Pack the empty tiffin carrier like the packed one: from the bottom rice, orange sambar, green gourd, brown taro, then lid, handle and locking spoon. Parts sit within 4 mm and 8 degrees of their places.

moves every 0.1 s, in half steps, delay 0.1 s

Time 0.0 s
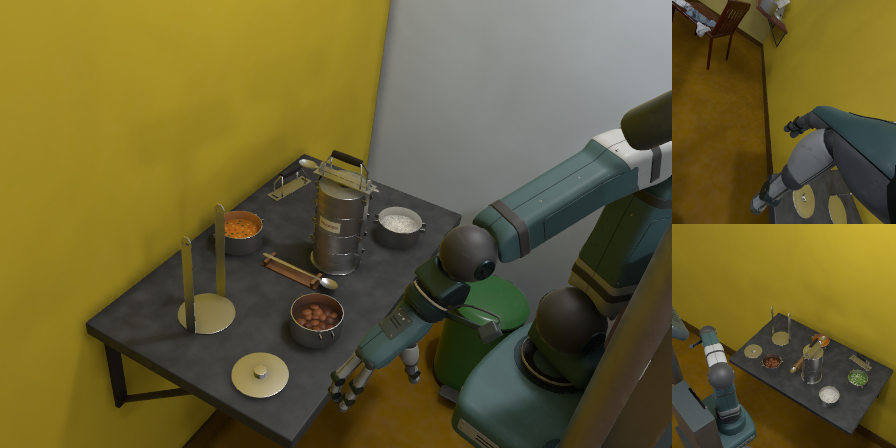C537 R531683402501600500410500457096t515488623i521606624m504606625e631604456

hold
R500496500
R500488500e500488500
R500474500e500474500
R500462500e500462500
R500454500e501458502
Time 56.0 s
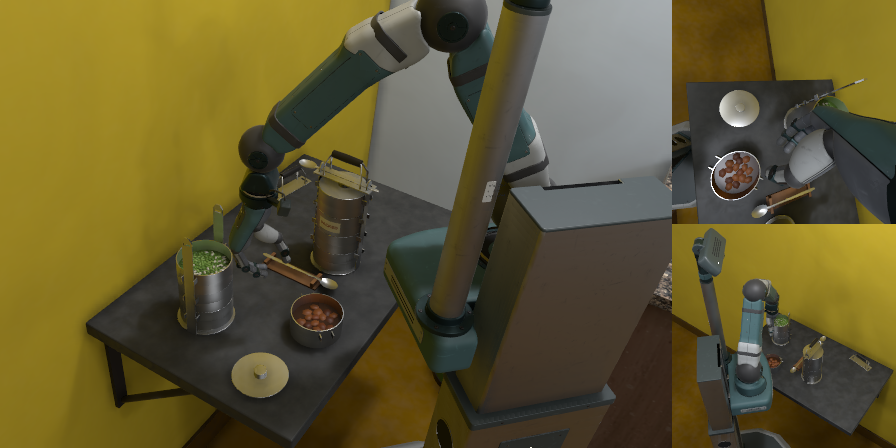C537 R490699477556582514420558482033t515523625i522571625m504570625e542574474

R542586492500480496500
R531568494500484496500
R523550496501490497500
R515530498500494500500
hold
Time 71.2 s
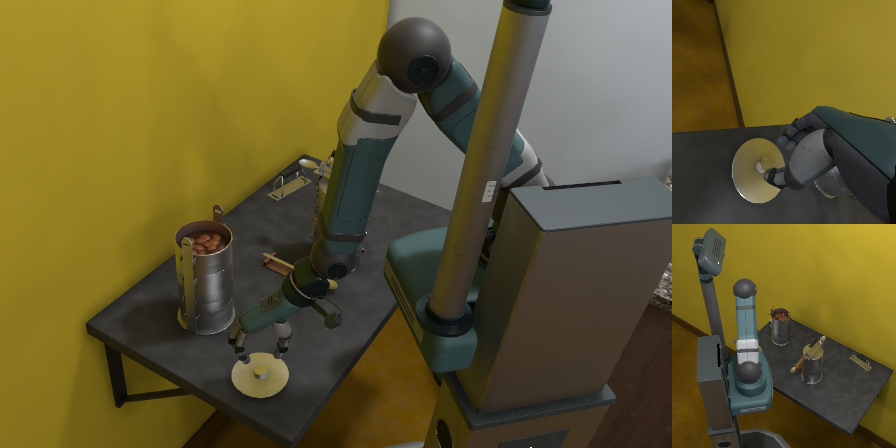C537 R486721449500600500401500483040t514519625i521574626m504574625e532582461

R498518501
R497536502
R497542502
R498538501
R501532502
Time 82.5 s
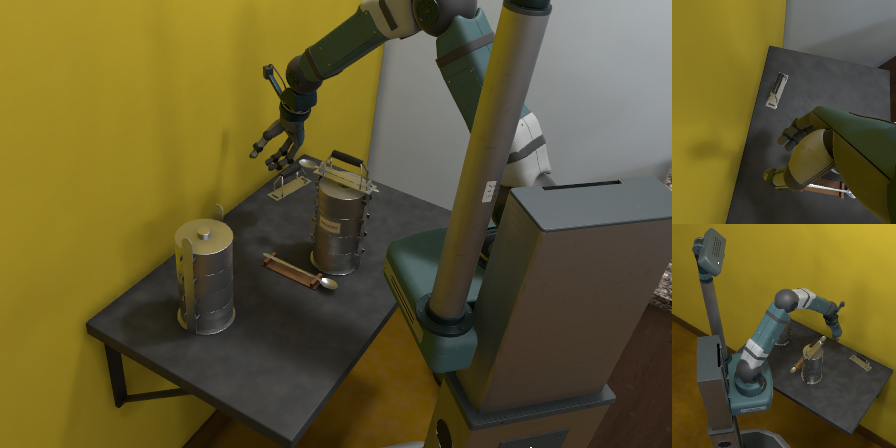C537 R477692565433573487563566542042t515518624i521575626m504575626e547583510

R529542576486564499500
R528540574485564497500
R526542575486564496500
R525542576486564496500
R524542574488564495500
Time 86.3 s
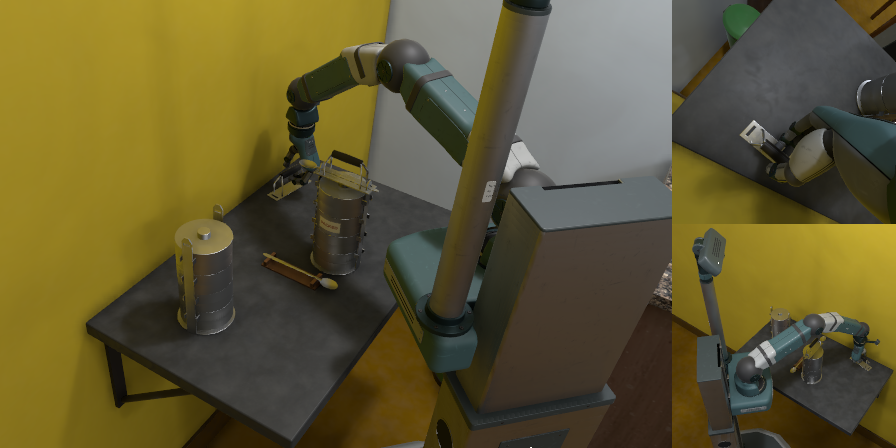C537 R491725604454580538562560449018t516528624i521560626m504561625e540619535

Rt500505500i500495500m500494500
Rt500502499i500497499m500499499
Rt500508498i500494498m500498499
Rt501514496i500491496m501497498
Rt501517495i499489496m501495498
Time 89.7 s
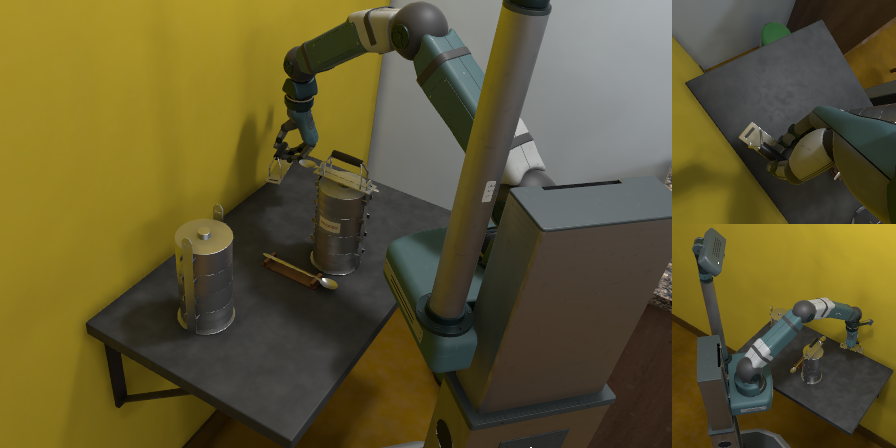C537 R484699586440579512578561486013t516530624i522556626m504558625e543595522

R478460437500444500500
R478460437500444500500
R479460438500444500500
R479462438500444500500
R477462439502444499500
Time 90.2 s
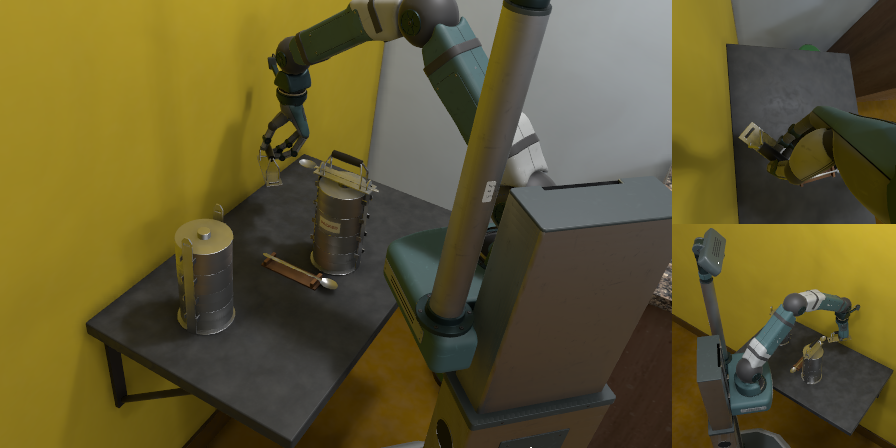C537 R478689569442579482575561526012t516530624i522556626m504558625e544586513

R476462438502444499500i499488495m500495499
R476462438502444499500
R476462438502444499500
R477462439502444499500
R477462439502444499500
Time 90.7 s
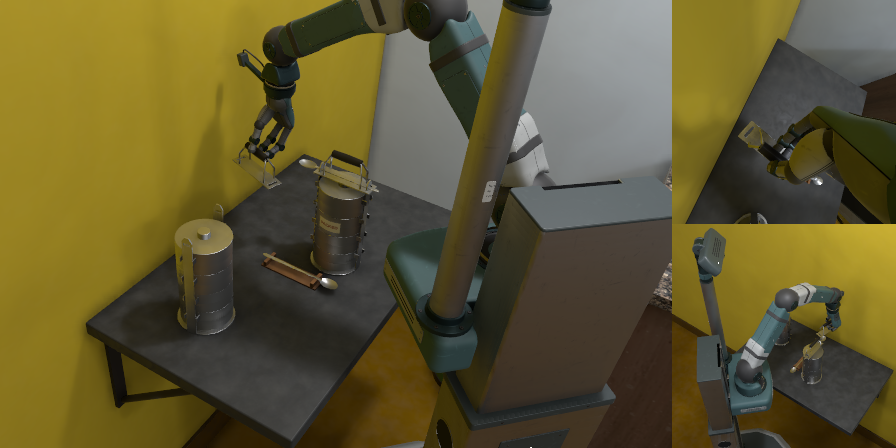C537 R472679551458580457553560560012t516529624i522556626m504557626e545581505

R477464439502444499500
R475462440502446499500
R475464440502446499500
R474464439503444501500
R476466438502444499500
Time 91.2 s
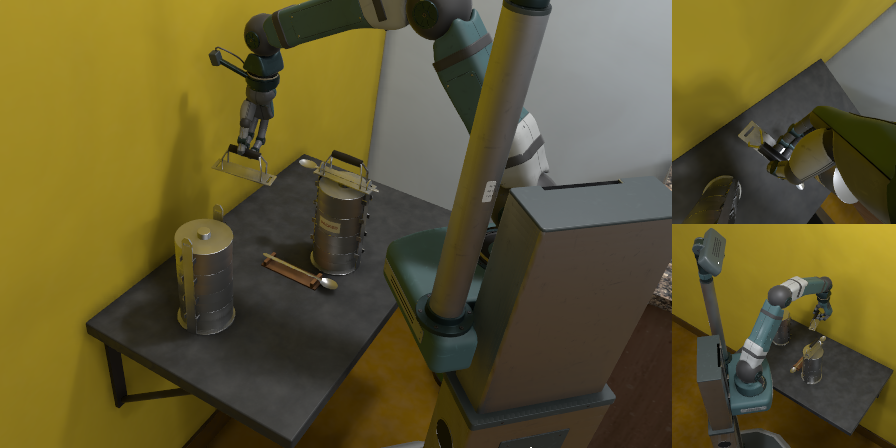C537 R466669533487581442513559580012t516529624i522556626m504557626e545578498

R477468439502444499500
R477470439502444499500
R479472438502444499500
R481476437502444499500
R479480438502446499500
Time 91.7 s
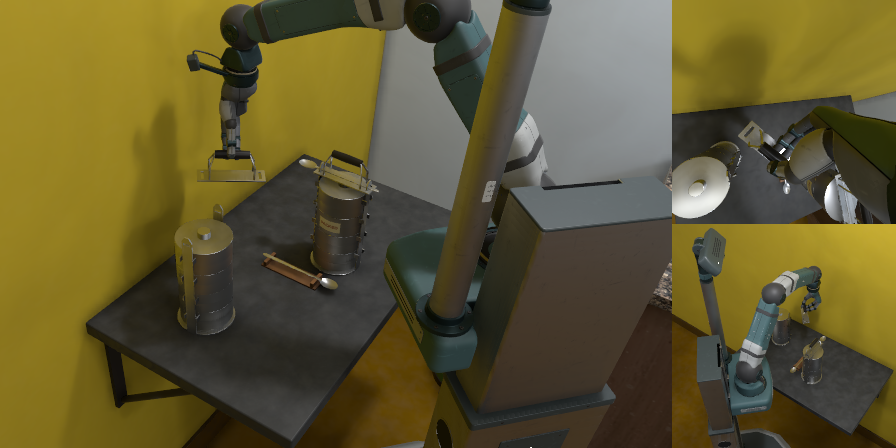C537 R462662519514581443476558578012t516529624i522556626m504557626e543577492

R482486439501446497500
R484490440501444497500
R486496439501444497500
R486500439501446497500
R487502441501446497500
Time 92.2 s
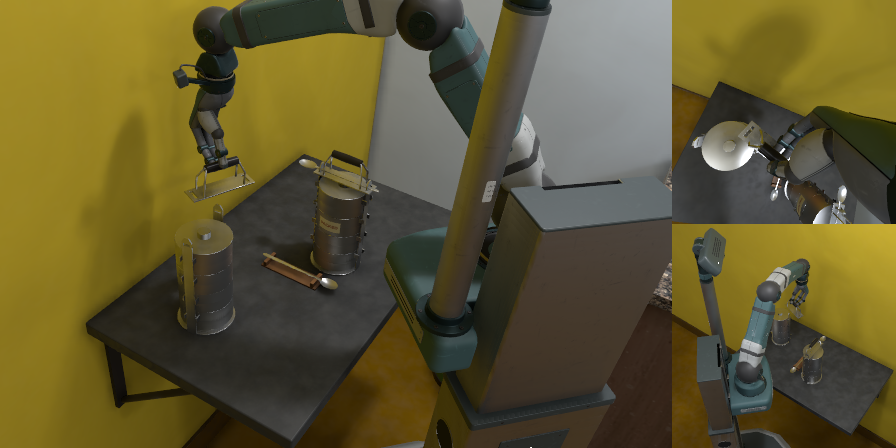C537 R459660504541581458443559557012t516529624i522556626m504557626e539578486

R488502442499448498500
R490502450499454498500
R492502458499462498500
R494502469500472500500
R495502480500480500500
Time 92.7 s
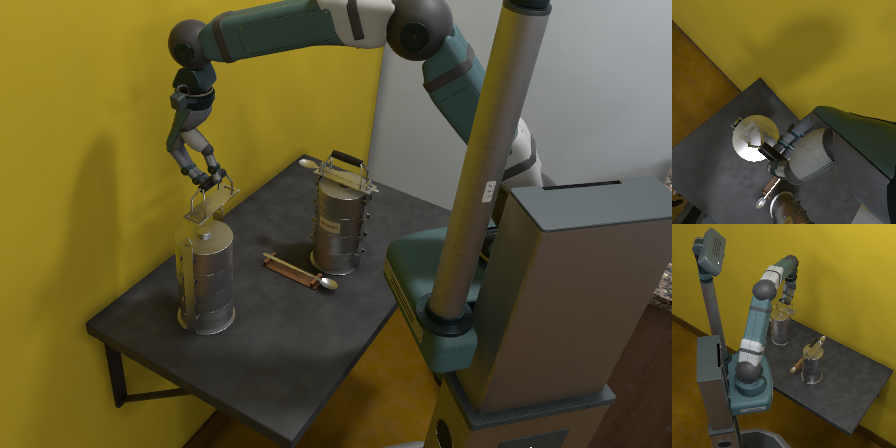C537 R457661492555580476427560531012t516529624i522556626m504557626e535580482

R500500491m501495497
hold
hold
hold
hold
R494504485500504500500
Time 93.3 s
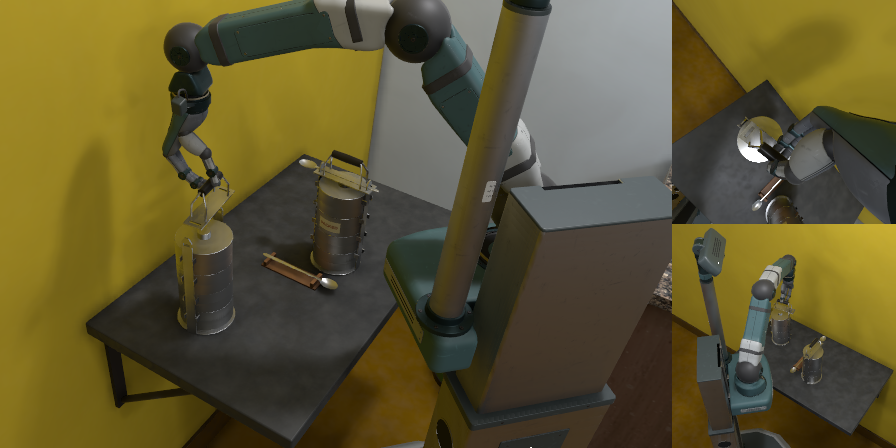C537 R457661491556580479425560528012t516529624i522556626m505557625e535580481

R488508470500506500500
R489512472501506502500
R494516485
R500516496
R502516499
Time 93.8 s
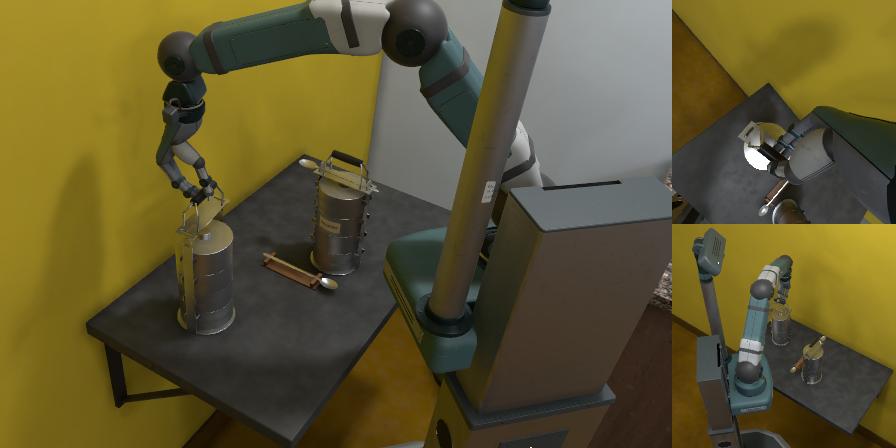C537 R454664486555580477426560531012t516529624i522556626m505557625e533581480

R500514500500500500500
R500514500
R500516500
R500518500
R500518500
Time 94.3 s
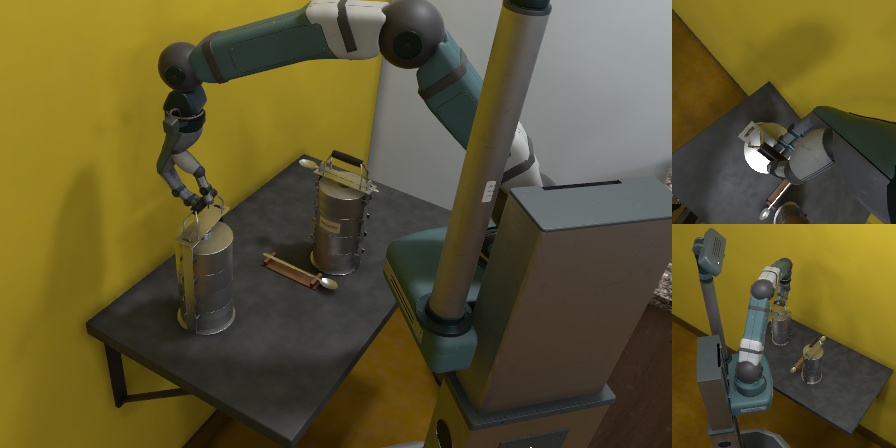C537 R454668486555580477426560531012t516529624i522556626m505557625e532582480

R501516502
R501510502
hold
hold
hold
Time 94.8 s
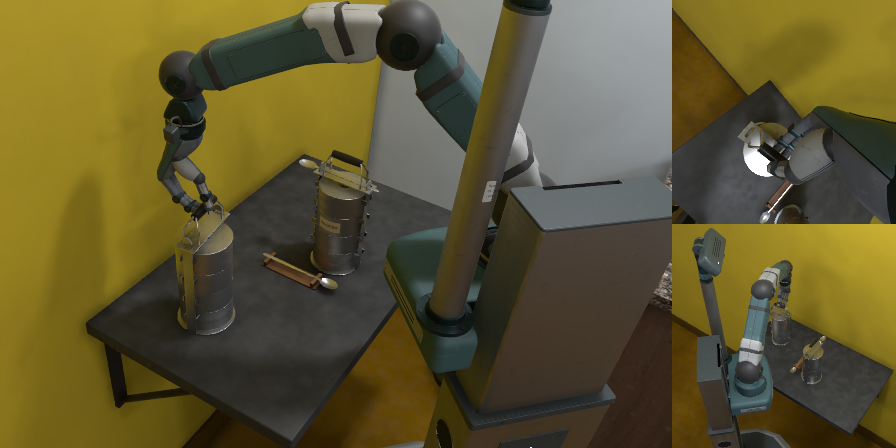C537 R454671486555580477426560531012t516529624i522556626m505557625e532583480

hold
R502502499t502509498i499494498m500498499
Rt499500500i500499500m500499500
Rt500498500i500502500m500502500
Rt500496500i500504500m500505500
Rt500492500i500516500m500511500
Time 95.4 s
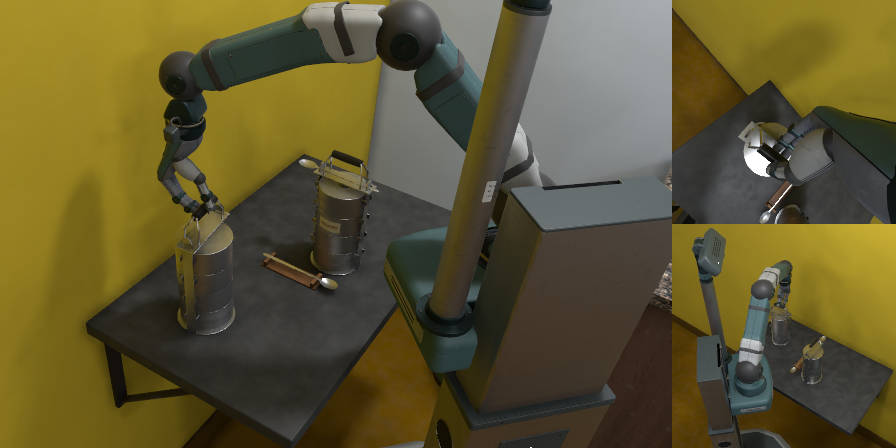C537 R454671486555580477426560531017t516526625i522558626m505559625e532583480

Ri500514499m500511500
Rt499498499i499509499
Rt499502500i499502500
hold
Rt500502500
Rm499500500
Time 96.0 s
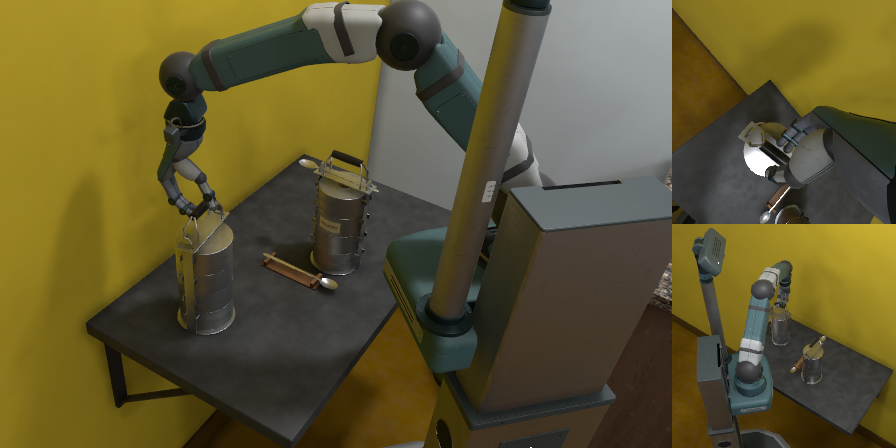C537 R454671486555580477426560531031t515524624i521570626m504570625e532583480

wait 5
R500488500
R500470500
R500456500
R500452500
R502462499
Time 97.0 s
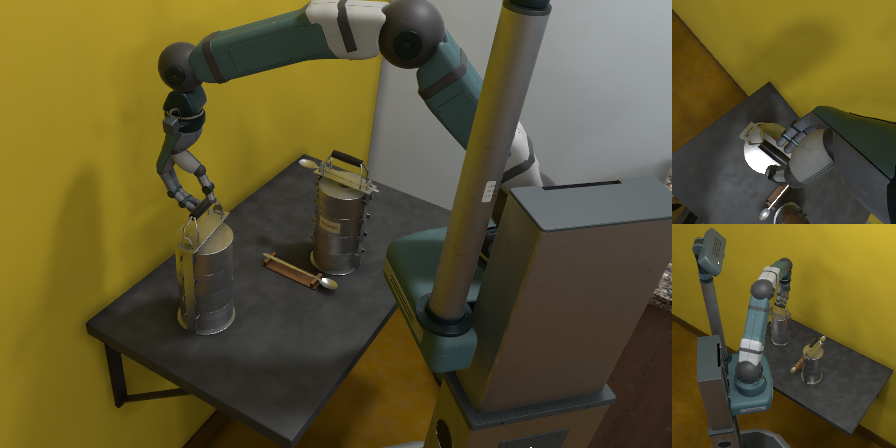C537 R454665486555580477426560531031t515524624i521570626m504570625e534581479

R503480501
hold
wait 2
R500500500
R503500501500498500500t500505500i500494500m500495500
R522498506500490500500
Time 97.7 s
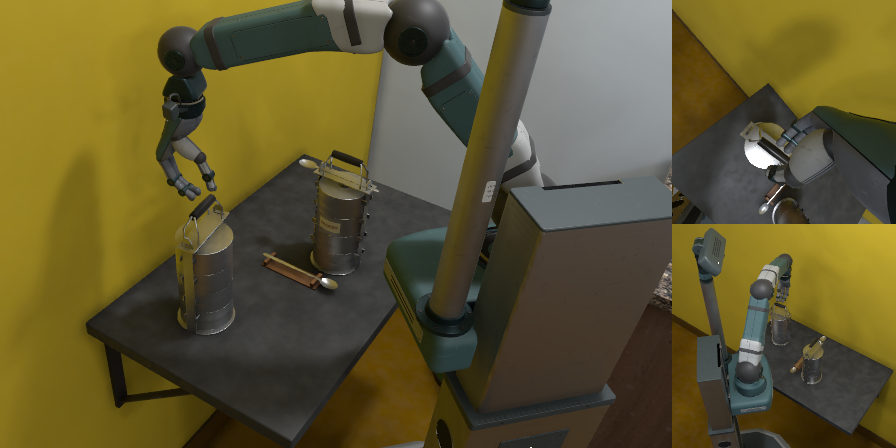C537 R455661486555580477426560531031t515524624i521570626m504570625e534581479

R544496512500480500500i500493500m500495500
R571494520500468500500t500504500i500495500m500495500
R592494524500460500500t500504500
R606506529500450500500t500504499i500496499m500498500
R612522531500444500500t501514496i500490497m501496498
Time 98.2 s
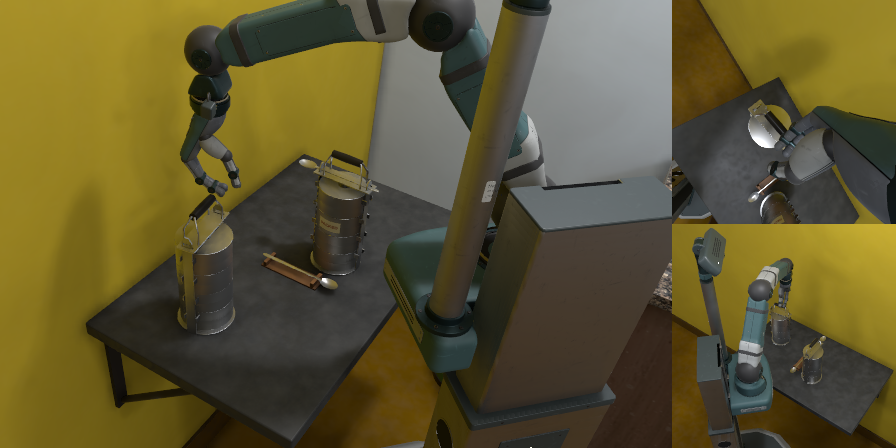C537 R474661492559580495420559507015t515531624i521561626m504562625e548571479

R601554528500442500500t500501500i500501500m500499500
R586582522502442499500
R571602520501442497500t499494502i500505501
R565608521501442497500i500502500
R562610520500444500500
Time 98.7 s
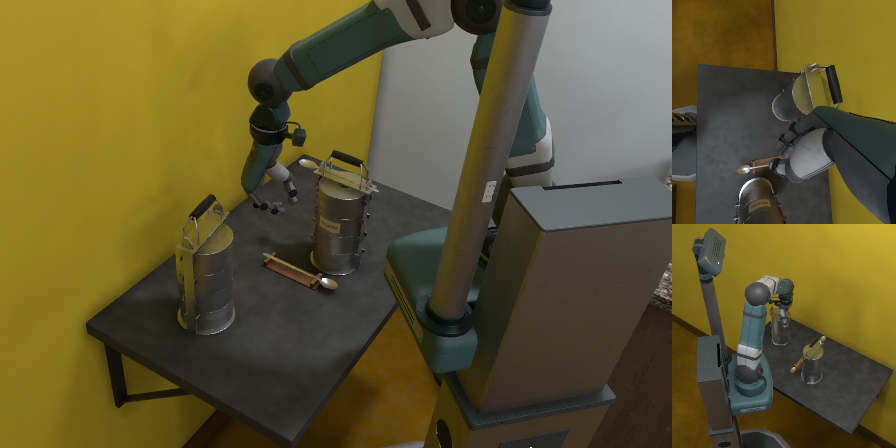C537 R494679499555580522425560471013t515533624i521561625m504561625e554568480

R561612518500444500500
R559610519500446500500
R556608519500448500500
R551596517500454500500
R543580515500462500500
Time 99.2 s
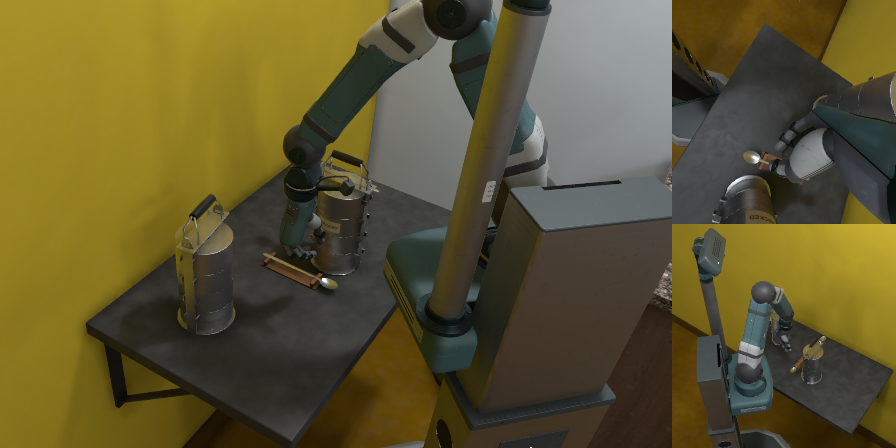C537 R510710505537580547450560437014t515532624i521561625m504561625e544574486

R531558510500472500500
R520540507500480500500
R511520503
hold
hold
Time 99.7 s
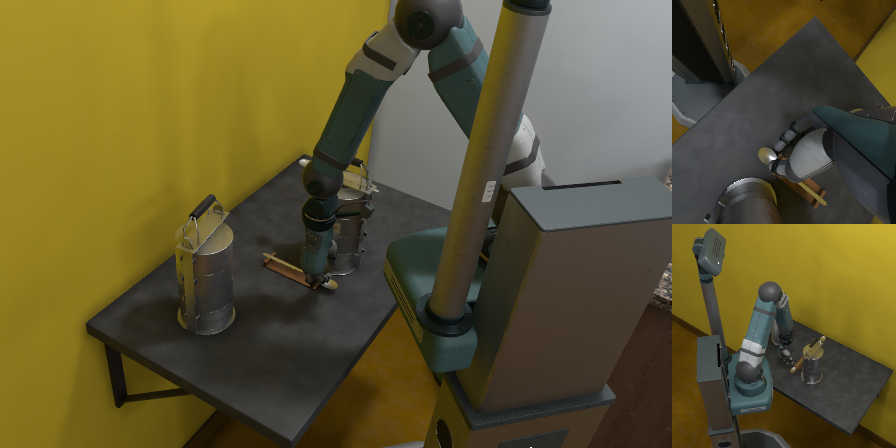C537 R515719507530580552460560431014t515532624i521561625m504561625e540578489

hold
hold
R500518500
R500536500
R498542501
R498538501
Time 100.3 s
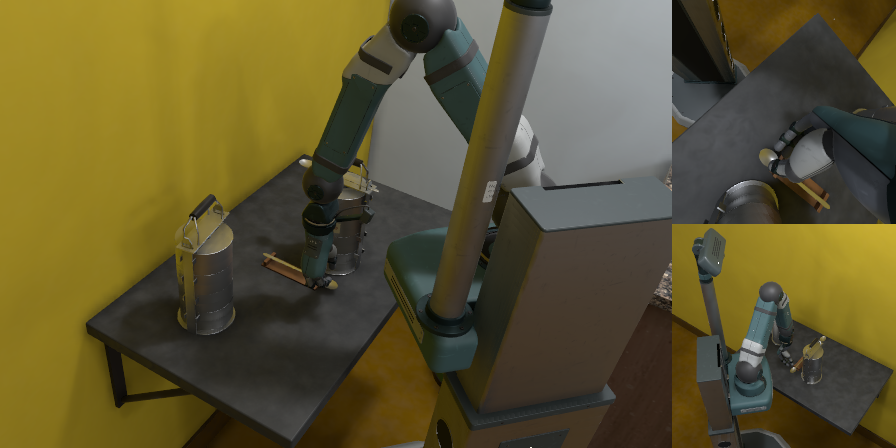C537 R515724507530580552460560431014t515532624i521561625m504561625e535582491

R503534501
R503530501
R501524502
R502518503
R504510507
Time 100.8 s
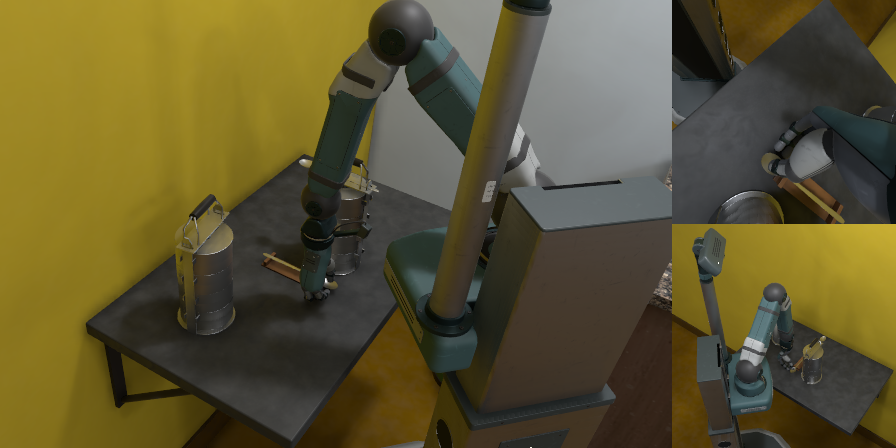C537 R515732507530580552460560431014t515532624i521561625m504561625e530588493

R505504509
R504500507
hold
hold
R500500500
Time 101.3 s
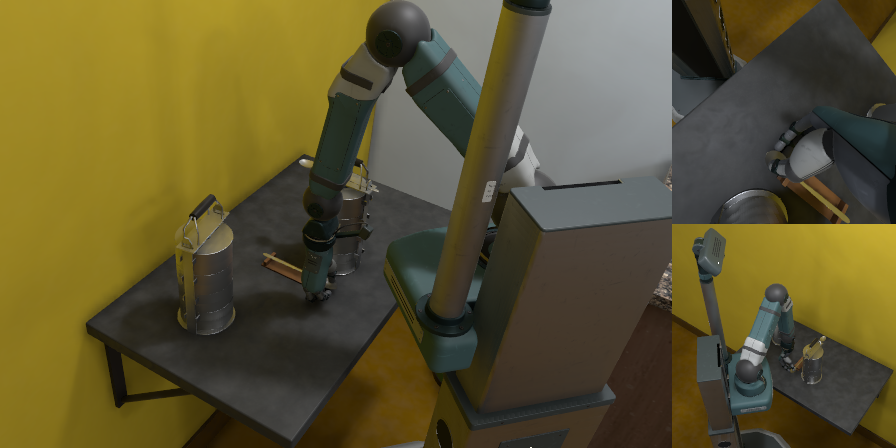C537 R516733508530580552460560431014t515532624i521561625m504561625e530588494

Rt500505500i500496500m500495500
hold
R500502500t500505500i500496500m500495500
Rt500505500i500495500m500495500
Rt500504500m500495500
Rt500504500i500495500m500495500
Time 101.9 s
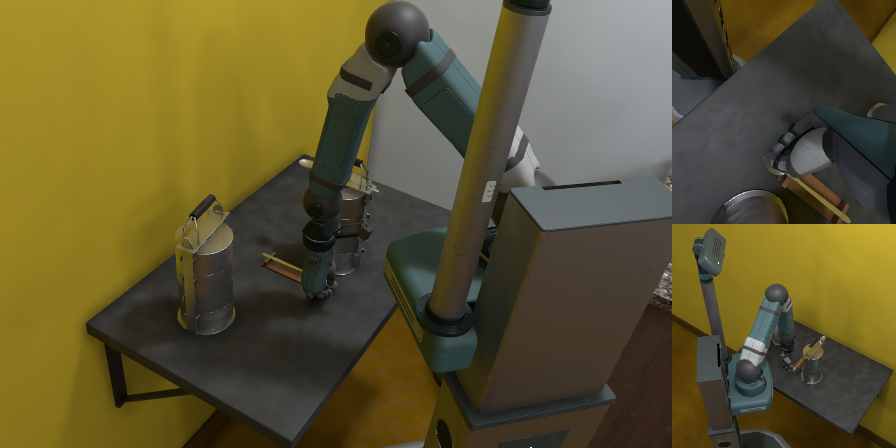C537 R516733508530580552460560431001t515539625i521555625m504554626e530588494

Rt500501500i500496500m500499500
Rt500504498i500498499m501499499
Rt500507497i500497498m501499498
Ri500498498
Rt500507498i500496499m500497499
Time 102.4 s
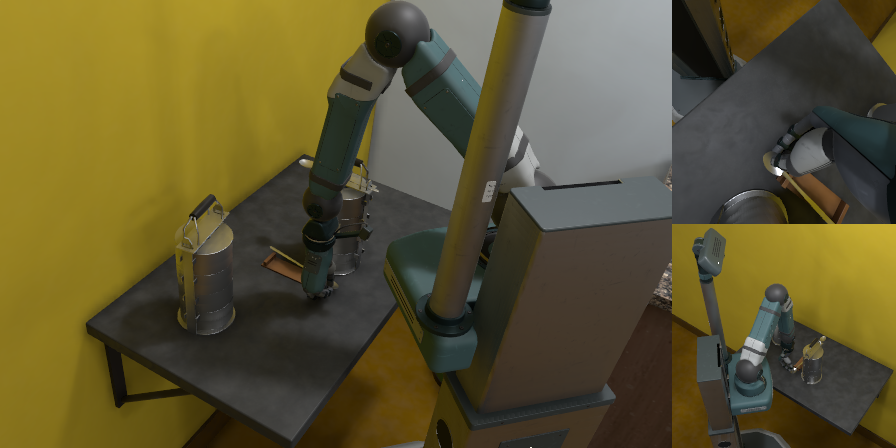C537 R516733508530580552460560431000t515541624i521554625m505553625e530588494

R500502500
hold
hold
hold
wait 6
R500490500
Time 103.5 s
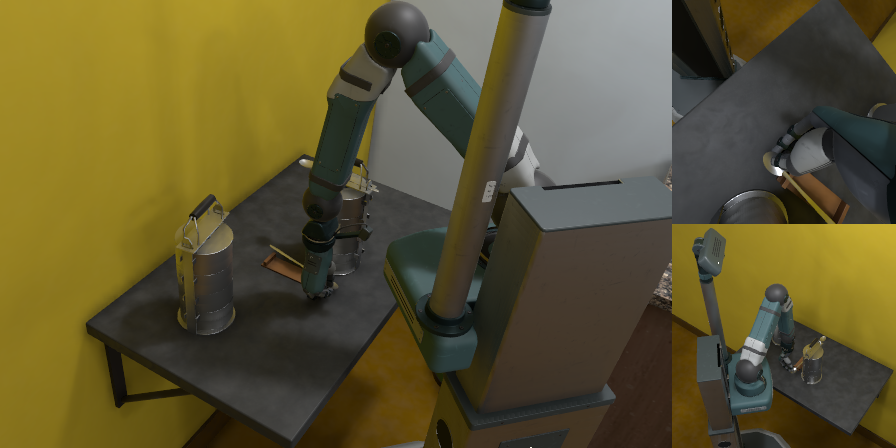C537 R516733508530580552460560431000t515540624i522553625m504552625e530589494

R500478500
R500470500
R500468500
R500468500t501507498
R503470501
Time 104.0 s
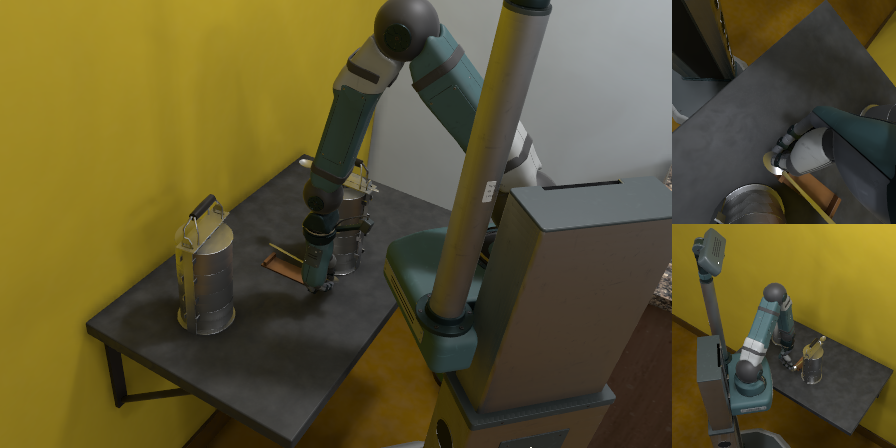C537 R515727508530580552460560431000t515540624i522553625m504552626e535583492

R503480501
R500492500
hold
hold
hold
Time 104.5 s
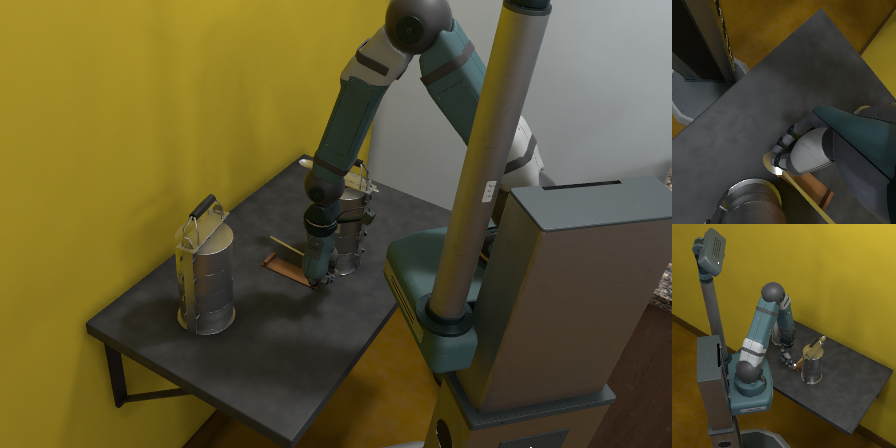C537 R516724508530580552460560431000t515540624i522553625m504552626e537581492

R488500479500508500500
R475502457500516500500
R461504435500524500500
R454504423500530500500
R450504416500532500500
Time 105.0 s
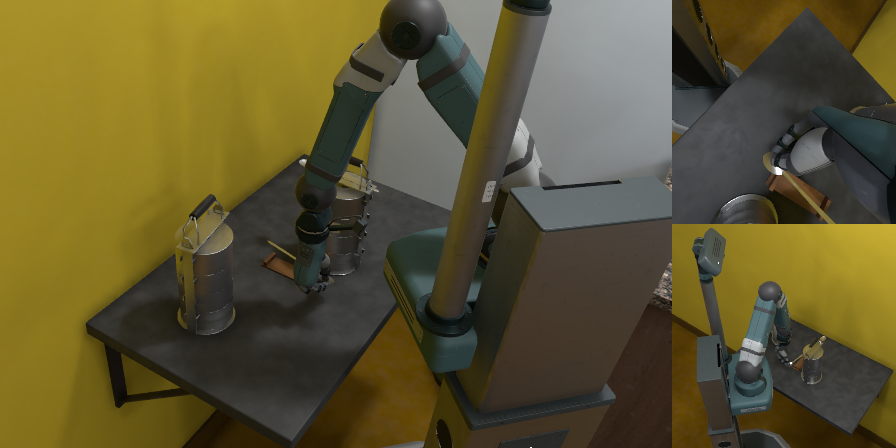C537 R510724498537580548452560436000t515540624i522553625m504552626e532583484

R453504414500534500500
R453506414501536502500
R452506415501538502500
R452506415501538502500
R453506414501536502500
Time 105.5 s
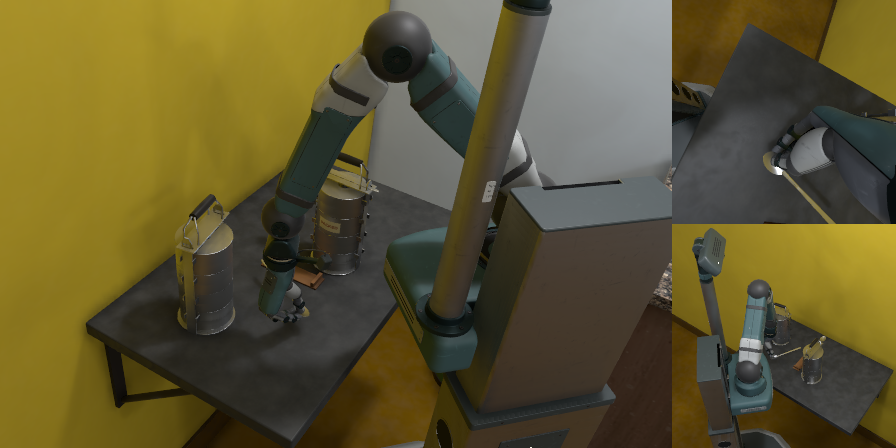C537 R497725476550580534434560455000t515540624i522553625m504552626e527587471

R455508413500536500500
R456510415500536500500
R460512426500534500500
R468516440500528500500
R482520464501516502500
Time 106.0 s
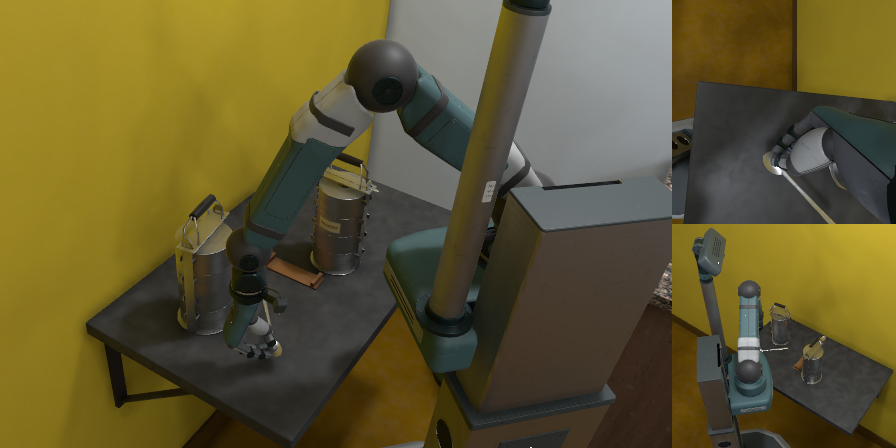C537 R486728454558579517424561477000t515540624i522553625m504552626e522594461

R494524485499506503500
R499524498
R500520500
R500512500500500500500
hold
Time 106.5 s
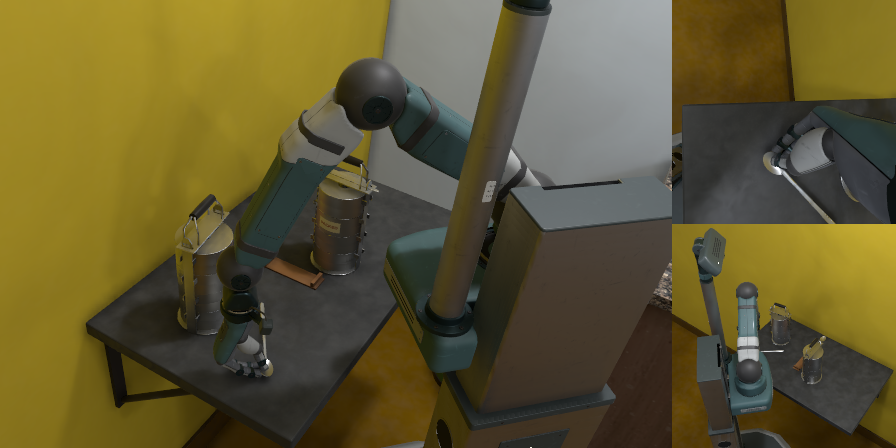C537 R485734451558580515422560481000t515540624i522553625m504552626e519598459

Rt502507498i499496498
hold
Rt501505499i499497499
Rt500502500i500499500m500499500
Rt500499500i501501500m500501500
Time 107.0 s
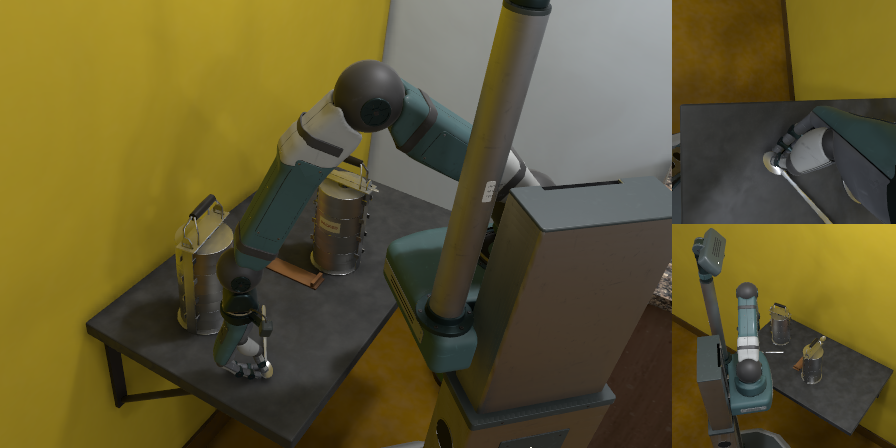C537 R485734451558580515422560481000t516540625i521553625m504552626e519598459

Rt500497500i501503500m500504500
Rt500495500i500505500m500506500
Rt500491499i500509500m500512500
Rt500494499i500507500m500513500
Rt500496500i500505500m500513501
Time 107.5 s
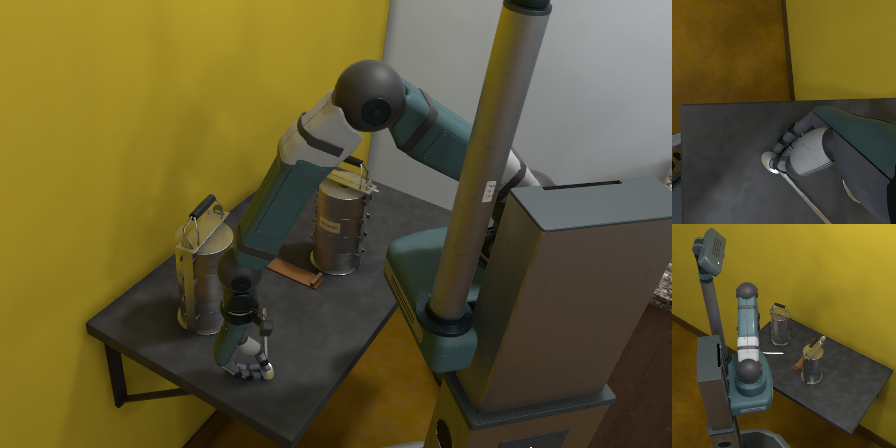C537 R485734451558580514422560481009t515533624i521559625m504555624e519598459

Ri499504500m500512502
R498504501i499503501m500512503
Ri499503501m500513504
R497502499m499513505
R496502500i500503501m499513505
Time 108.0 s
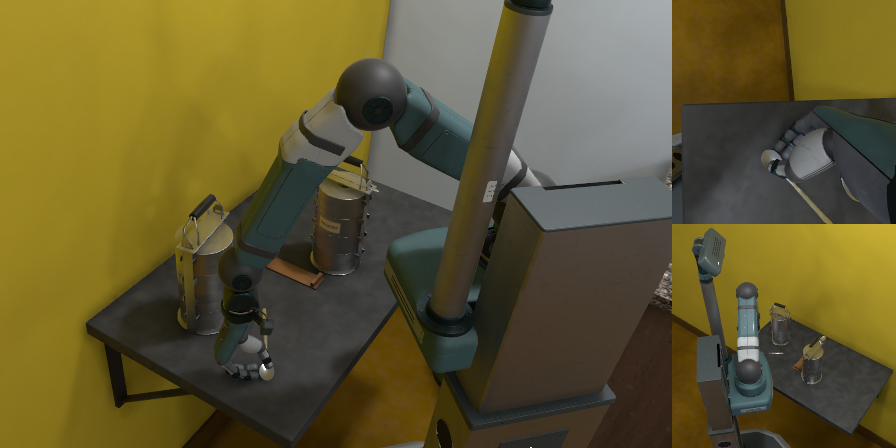C537 R485733451558580514422560481015t515531625i520562625m505560623e520597459

R495502498m499513505
R495500498i501502501
R496492500m499512504
R497480499i501499500
R500462500i500498499
